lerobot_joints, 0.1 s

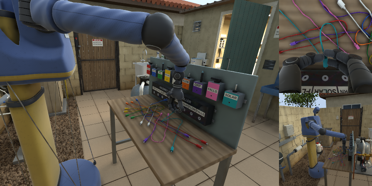R joints 81 42 -101 87 -72 -7 41, 815 -315 101, 2 0 -100, -6 100 0, 2, tips 0 -15 158, 15 3 159, -15 15 161. Torso joints 869. Base. Camera 278 -1074 550, 31 89 -33, 94 -33 2
{"j1.pos": 80.6, "j2.pos": 42.1, "j3.pos": -100.7, "j4.pos": 86.5, "j5.pos": -71.9, "j6.pos": -6.9, "j7.pos": 40.7, "grip.pos": 1, "thumb_x.pos": 0.0, "thumb_y.pos": -14.9, "thumb_z.pos": 157.9, "index_x.pos": 15.2, "index_y.pos": 3.4, "index_z.pos": 159.3, "middle_x.pos": -15.2, "middle_y.pos": 15.2, "middle_z.pos": 160.7, "t1.pos": 868.6, "forward.pos": 0.0, "left.pos": 0.0, "turn_left.pos": 0.0}

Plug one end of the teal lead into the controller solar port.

{"j1.pos": 80.6, "j2.pos": 40.9, "j3.pos": -100.9, "j4.pos": 84.4, "j5.pos": -71.3, "j6.pos": -6.7, "j7.pos": 37.3, "grip.pos": 0, "thumb_x.pos": 0.0, "thumb_y.pos": 5.0, "thumb_z.pos": 144.8, "index_x.pos": 15.2, "index_y.pos": -11.5, "index_z.pos": 149.2, "middle_x.pos": -15.2, "middle_y.pos": -3.7, "middle_z.pos": 150.5, "t1.pos": 868.7, "forward.pos": 0.0, "left.pos": 0.0, "turn_left.pos": 0.0}
